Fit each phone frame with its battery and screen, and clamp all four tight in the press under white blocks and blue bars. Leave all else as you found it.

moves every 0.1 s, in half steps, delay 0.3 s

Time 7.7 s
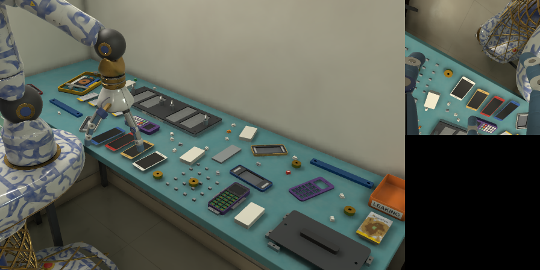C531 R445640472500600500422499562142t500418647i571541647m429541647e372544482

hold
R500496500
R500484500e500484500
R500470500e501468502
R500458500e500458500
R500448500e496458495
R500446500e496456497
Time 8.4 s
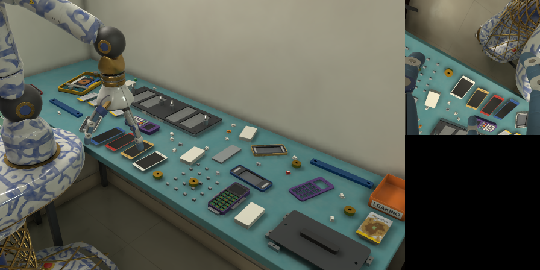C531 R445638471500600501422499562142t500418647i571541647m429541647e372543481

R500452500e500456500
R500458500e501456502
R500460500e503458501
R500458500e500458500
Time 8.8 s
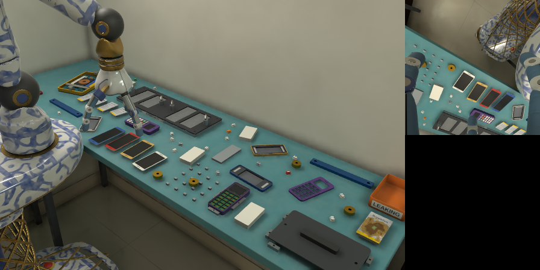C531 R445626471500600501422499562142t500418647i571541647m429541647e371531481

R500458500e500458500
R500458500e500458500
R500460500e500458500
R500466500e504458503
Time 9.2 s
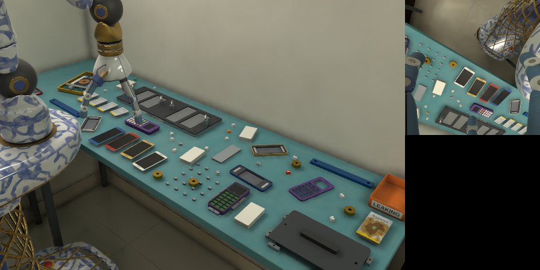C531 R445618471500600500422499562142t500418647i571541647m429541647e371525481

R500480500e507466505
hold
hold
hold
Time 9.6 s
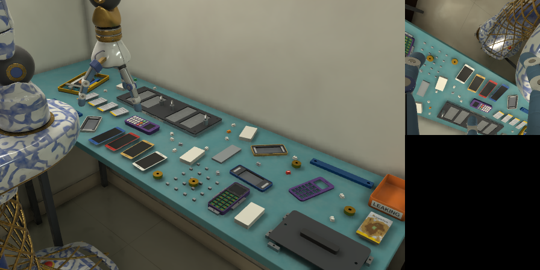C531 R445610471500600501422499562142t500418647i571541647m429541647e371516481

hold
hold
B502496500
B508486500
